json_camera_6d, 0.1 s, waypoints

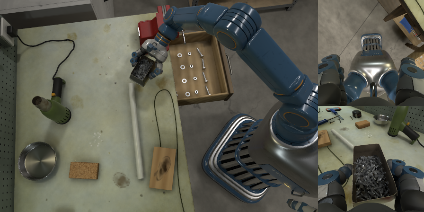R -59 -153 998, -56 77 32, -76 -63 18, 63, tips 0 -45 116, 16 37 117, -15 44 118. L 417 303 656, 2 26 96, -79 -58 17, 115, tips 0 72 116, 15 -71 117, -15 -71 117. Camera 1944, -1 -26 -96
{"right": {"position": [-0.059, -0.153, 0.998], "rotation": [-0.344, 0.143, -0.928, -0.756, -0.628, 0.183], "gripper": 0.063, "thumb": [0.000, -0.045, 0.116], "index": [0.016, 0.037, 0.117], "middle": [-0.015, 0.044, 0.118]}, "left": {"position": [0.417, 0.303, 0.656], "rotation": [-0.609, 0.768, -0.199, -0.793, -0.584, 0.173], "gripper": 0.115, "thumb": [0.000, 0.072, 0.116], "index": [0.015, -0.071, 0.117], "middle": [-0.015, -0.071, 0.117]}}

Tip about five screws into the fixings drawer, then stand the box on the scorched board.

{"right": {"position": [0.016, -0.158, 0.996], "rotation": [-0.284, 0.199, -0.938, -0.850, -0.505, 0.150], "gripper": 0.049, "thumb": [0.000, -0.022, 0.110], "index": [0.015, 0.016, 0.110], "middle": [-0.015, 0.036, 0.117]}, "left": {"position": [0.417, 0.303, 0.655], "rotation": [-0.609, 0.768, -0.200, -0.793, -0.584, 0.172], "gripper": 0.115, "thumb": [0.000, 0.072, 0.116], "index": [0.015, -0.071, 0.117], "middle": [-0.015, -0.071, 0.117]}}
